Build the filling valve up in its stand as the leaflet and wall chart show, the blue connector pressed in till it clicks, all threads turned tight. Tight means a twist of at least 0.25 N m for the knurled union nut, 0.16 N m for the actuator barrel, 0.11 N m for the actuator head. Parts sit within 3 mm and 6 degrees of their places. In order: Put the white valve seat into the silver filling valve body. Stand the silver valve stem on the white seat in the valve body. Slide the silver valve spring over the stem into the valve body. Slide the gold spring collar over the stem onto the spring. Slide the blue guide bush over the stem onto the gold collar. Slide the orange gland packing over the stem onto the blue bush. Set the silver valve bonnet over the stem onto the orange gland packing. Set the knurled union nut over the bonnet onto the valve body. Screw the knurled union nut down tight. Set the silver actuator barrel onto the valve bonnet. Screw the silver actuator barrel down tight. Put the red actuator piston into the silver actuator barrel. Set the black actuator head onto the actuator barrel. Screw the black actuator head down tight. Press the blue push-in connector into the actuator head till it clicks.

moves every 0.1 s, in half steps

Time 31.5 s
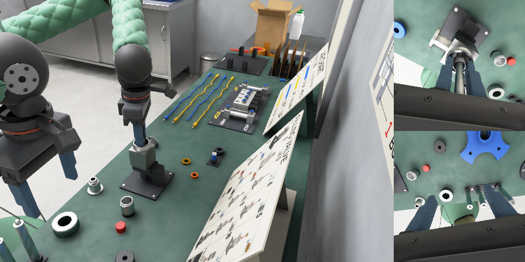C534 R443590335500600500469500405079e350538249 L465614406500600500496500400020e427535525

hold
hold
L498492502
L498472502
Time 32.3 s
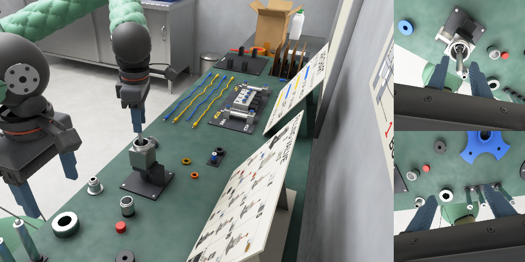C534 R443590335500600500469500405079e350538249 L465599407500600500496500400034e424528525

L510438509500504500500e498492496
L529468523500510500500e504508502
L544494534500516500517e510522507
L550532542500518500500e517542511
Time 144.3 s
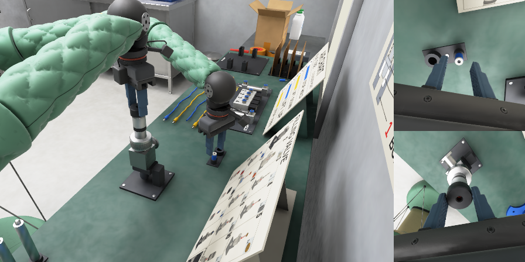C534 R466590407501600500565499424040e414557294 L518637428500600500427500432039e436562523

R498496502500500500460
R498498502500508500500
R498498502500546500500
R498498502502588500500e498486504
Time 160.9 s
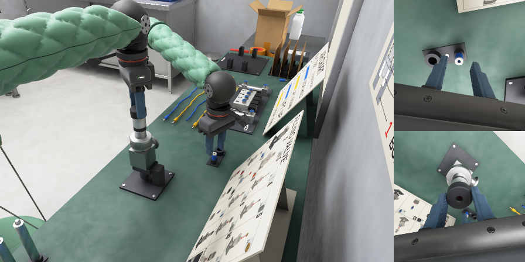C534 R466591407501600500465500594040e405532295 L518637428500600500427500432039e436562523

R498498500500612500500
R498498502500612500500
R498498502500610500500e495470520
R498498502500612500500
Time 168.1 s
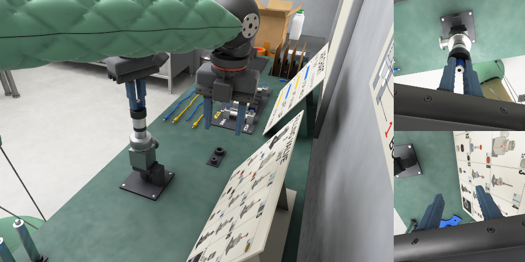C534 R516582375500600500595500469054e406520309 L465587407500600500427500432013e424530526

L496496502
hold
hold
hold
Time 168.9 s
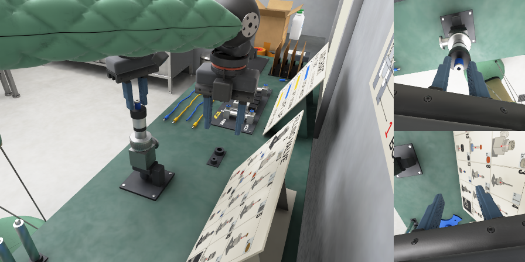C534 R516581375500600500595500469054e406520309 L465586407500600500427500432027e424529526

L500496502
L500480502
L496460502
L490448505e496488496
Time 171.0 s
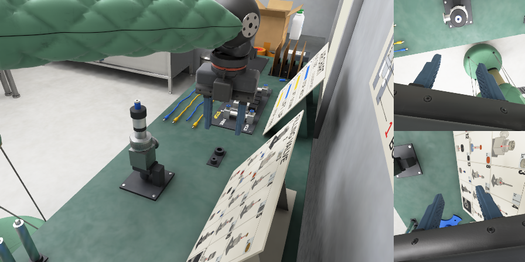C534 R516582375500600500595500469054e406520309 L453557414500600500427500432059e414516533

done
